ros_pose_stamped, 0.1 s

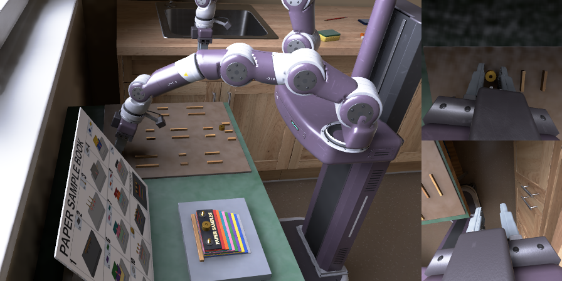R 344 -418 941, 0 1 -100, 0 -100 -1, 32. L 662 -19 826, 34 -6 -94, -18 -98 0, 28. Base. Camera 623 941 1555, -20 -79 -59, -98 19 8
right_pose: {position: {x: 0.3444, y: -0.4184, z: 0.9414}, orientation: {x: -1.000, y: 0.001, z: 0.002, w: 0.004}}
right_gripper: {position: 0.0315}
left_pose: {position: {x: 0.6624, y: -0.0192, z: 0.8262}, orientation: {x: 0.980, y: -0.088, z: 0.177, w: 0.015}}
left_gripper: {position: 0.0279}
base: {forward: 0.0000, left: 0.0000, turn_left: 0.000}

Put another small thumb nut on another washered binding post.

left_pose: {position: {x: 0.6623, y: -0.0193, z: 0.8262}, orientation: {x: 0.980, y: -0.086, z: 0.177, w: 0.014}}
base: {forward: 0.0002, left: 0.0000, turn_left: 0.000}
